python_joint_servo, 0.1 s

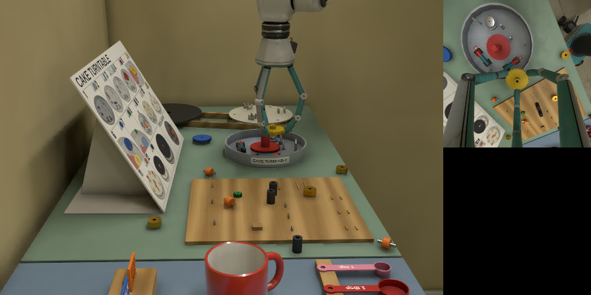R joints 105 90 -118 133 81 -80 -50, 382 -421 94, 1 0 -100, -7 100 0, 47, tips 0 -29 199, 26 15 199, -27 15 199. Torso joints 410. Base. Camera 910 558 459, -36 -87 -35, -92 38 -1
arm.servo_j([1.839, 1.562, -2.057, 2.313, 1.407, -1.396, -0.880])
arm.gripper.move(0.047)
arm.move_thumb(0.000, -0.029, 0.199)
arm.move_index(0.026, 0.015, 0.199)
arm.move_middle(-0.027, 0.015, 0.199)
torso.move(0.410)
base.move(0.000, 0.000, 0.000)

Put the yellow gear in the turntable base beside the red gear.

arm.servo_j([1.895, 1.756, -2.101, 2.353, 1.367, -1.449, -1.099])
arm.gripper.move(0.033)
arm.move_thumb(0.000, -0.019, 0.197)
arm.move_index(0.012, 0.006, 0.195)
arm.move_middle(-0.012, 0.006, 0.195)
